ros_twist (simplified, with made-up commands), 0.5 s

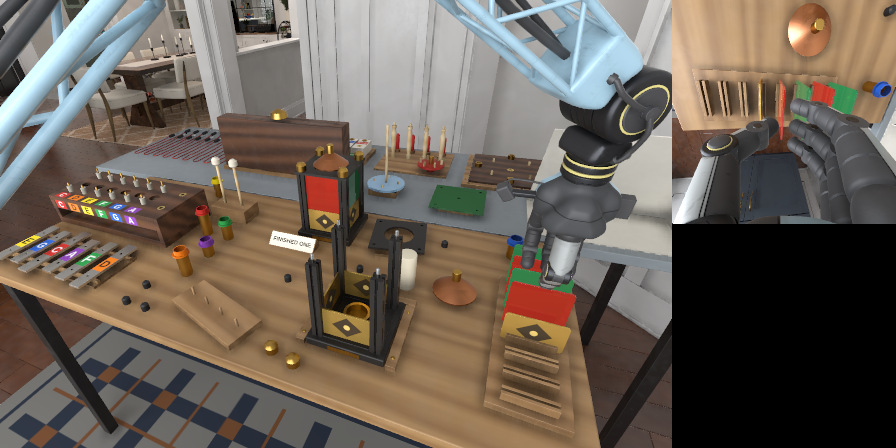R 631 -558 154, 11 -2 -99, 98 -16 11, 13, tips 0 -19 175, 30 17 178, 0 17 178, -30 17 178. Base. Camera 99 -362 541, 81 25 -53, 27 -96 -4

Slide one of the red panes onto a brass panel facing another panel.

twist: {linear: {x: 0.002, y: -0.004, z: -0.068}, angular: {x: 0.00, y: 0.00, z: 0.00}}
gripper: {position: 0.013}
thumb: {thumb_x: 0.000, thumb_y: 0.000, thumb_z: 0.000}
index: {index_x: 0.000, index_y: 0.000, index_z: 0.000}
middle: {middle_x: 0.000, middle_y: 0.000, middle_z: 0.000}
ring: {ring_x: 0.000, ring_y: 0.000, ring_z: 0.000}
cmd_vel: {linear: {x: 0.000, y: 0.000}, angular: {z: 0.000}}
